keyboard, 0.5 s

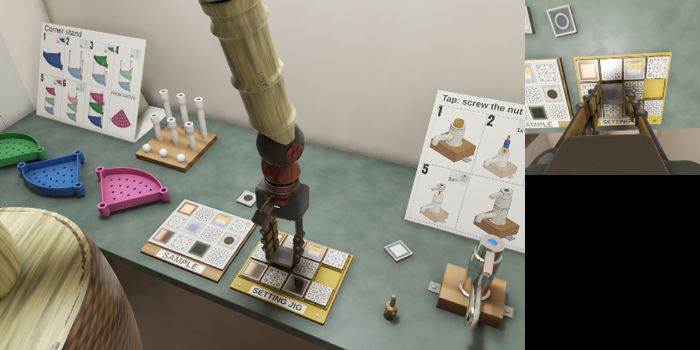R 4 723 618, 0 100 0, 89 0 -45, 43. Camera 773, -4 64 77, 100 6 0

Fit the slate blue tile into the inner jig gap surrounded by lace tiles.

> f12 w1 x5
